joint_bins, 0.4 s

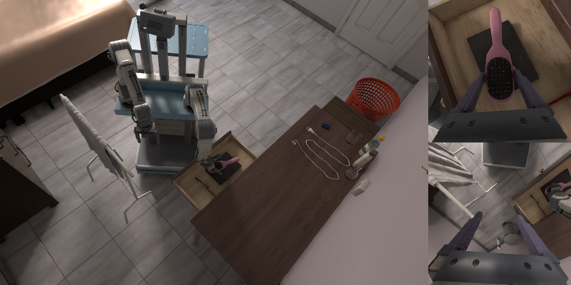R joints -25 8 105 0 67 25, 608 -32 462, 0 0 -100, 0 100 0, 80. L joints 10 65 121 -86 29 12, 541 352 66, -21 46 -86, 91 42 0, 67. Torso joints 720. Camera 1267 171 1619, -50 9 -86, -1 99 11

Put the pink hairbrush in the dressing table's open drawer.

128 128 128 128 128 128 255 128 143 117 122 128 135 254 128
